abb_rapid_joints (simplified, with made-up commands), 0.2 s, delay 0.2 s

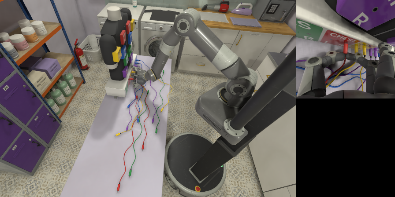R joints -20 54 4 111 29 -40 43, 701 231 39, 74 15 -66, 61 -58 55, 0, tips 0 -13 156, 30 103 173, 0 9 159, -30 107 170. Torso joints 860. Base. Camera -100 689 887, 51 -39 -76, -58 -82 3
MoveAbsJ [-20.3,54.2,3.7,110.7,28.7,-40.1,43.5], v10, fine, tool0;
g_MoveTo 0.0;
Set_thumb [0.0,-13.5,156.4];
Set_index [30.3,102.9,172.7];
Set_middle [0.0,8.7,158.9];
Set_ring [-30.3,107.4,170.1];
Set_torso [859.5];
Set_base [0.0,0.0,0.0];

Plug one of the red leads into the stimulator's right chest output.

MoveAbsJ [-21.6,54.8,3.3,108.5,29.9,-38.8,42.3], v50, fine, tool0;
Set_thumb [0.0,4.1,146.1];
Set_index [30.3,99.4,175.0];
Set_middle [0.0,-19.2,139.5];
Set_ring [-30.3,99.4,174.1];
Set_base [0.1,0.0,0.0];
